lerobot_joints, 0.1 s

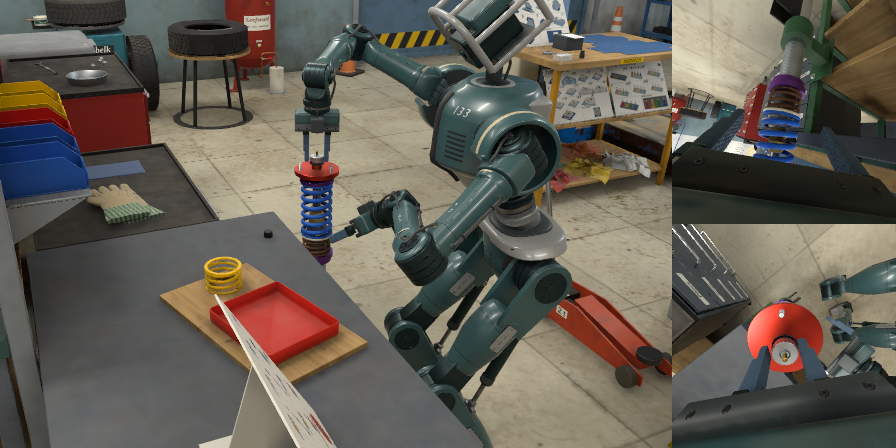R joints 118 42 -109 110 -71 84 162, 416 -161 982, 1 -1 -100, -99 14 -1, 39. L joints 57 26 -99 125 4 -58 66, 345 -78 804, 51 -63 -59, 78 63 0, 105. Torso joints 332. Base. Camera 680 1502 1602, -17 -88 -43, -98 18 2
{"right_j1.pos": 118.1, "right_j2.pos": 41.5, "right_j3.pos": -108.7, "right_j4.pos": 110.4, "right_j5.pos": -70.9, "right_j6.pos": 84.1, "right_j7.pos": 162.5, "right_grip.pos": 35, "left_j1.pos": 56.6, "left_j2.pos": 26.4, "left_j3.pos": -99.5, "left_j4.pos": 125.4, "left_j5.pos": 4.5, "left_j6.pos": -58.5, "left_j7.pos": 65.6, "left_grip.pos": 95, "t1.pos": 331.6, "forward.pos": 0.0, "left.pos": 0.0, "turn_left.pos": 0.0}

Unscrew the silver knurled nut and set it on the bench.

{"right_j1.pos": 118.0, "right_j2.pos": 41.5, "right_j3.pos": -108.6, "right_j4.pos": 110.4, "right_j5.pos": -70.9, "right_j6.pos": 84.1, "right_j7.pos": 162.0, "right_grip.pos": 19, "left_j1.pos": 56.6, "left_j2.pos": 26.4, "left_j3.pos": -99.4, "left_j4.pos": 125.4, "left_j5.pos": 4.5, "left_j6.pos": -58.4, "left_j7.pos": 65.6, "left_grip.pos": 95, "t1.pos": 331.6, "forward.pos": -0.1, "left.pos": -0.2, "turn_left.pos": 0.0}
